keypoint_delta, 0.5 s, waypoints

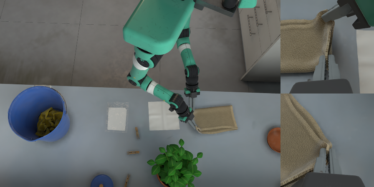R 320 1427 346, 52 77 -36, -57 0 -82, 4. L 314 1428 451, 11 77 -62, -99 0 -17, 4. Base. Camera 1491, 1 93 36, 100 -1 0

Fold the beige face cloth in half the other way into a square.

R576451517524467480529467487 L578447526522465468512465469 B500500500
